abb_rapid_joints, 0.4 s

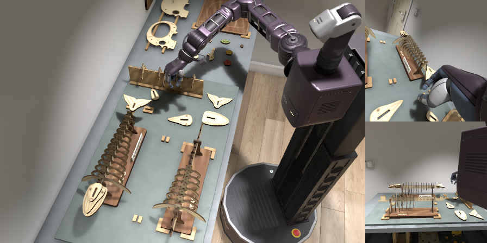R joints 77 82 -88 117 69 -40 37, 471 -279 211, 6 19 -98, 98 16 9, 5, tips 13 27 104, 13 51 105, 5 37 62, -8 34 55, -18 32 50. Torso joints 740. Base. Camera 637 659 1289, -12 -57 -81, -98 21 0
MoveAbsJ [77.3,81.8,-87.7,116.6,69.0,-40.2,36.6], vmax, fine, tool0;
g_MoveTo 4.8;
Set_thumb [12.9,26.6,104.4];
Set_index [13.2,51.3,105.4];
Set_middle [5.2,36.6,62.0];
Set_ring [-8.0,33.8,55.4];
Set_little [-18.2,32.5,49.7];
Set_torso [740.0];
Set_base [0.0,0.0,0.0];

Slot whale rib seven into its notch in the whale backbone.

MoveAbsJ [74.9,86.2,-86.5,113.6,59.6,-42.1,51.9], vmax, fine, tool0;
g_MoveTo 4.7;
Set_thumb [13.1,26.9,104.6];
Set_index [13.6,51.3,105.3];
Set_middle [5.2,36.6,62.1];
Set_ring [-8.0,33.8,55.5];
Set_little [-18.1,32.5,49.7];
Set_base [0.0,0.1,0.0];
